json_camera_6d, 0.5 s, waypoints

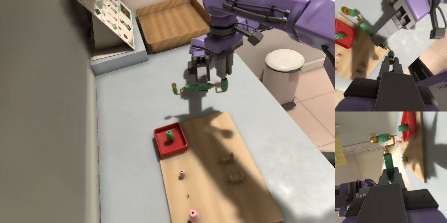R 109 -80 747, -6 74 -67, 18 67 72, 19. L 163 -116 698, 18 68 71, 79 -53 31, 14. Base. Camera 604, -18 -68 -71
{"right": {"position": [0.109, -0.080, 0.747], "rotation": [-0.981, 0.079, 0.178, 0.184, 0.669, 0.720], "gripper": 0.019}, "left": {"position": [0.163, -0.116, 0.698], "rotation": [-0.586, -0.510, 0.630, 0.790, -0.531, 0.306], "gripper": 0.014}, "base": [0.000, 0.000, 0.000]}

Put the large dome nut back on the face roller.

{"right": {"position": [0.109, -0.080, 0.746], "rotation": [-0.981, 0.079, 0.178, 0.184, 0.670, 0.720], "gripper": 0.000}, "left": {"position": [0.165, -0.108, 0.707], "rotation": [-0.587, -0.510, 0.629, 0.790, -0.531, 0.307], "gripper": 0.000}, "base": [0.000, 0.000, 0.000]}
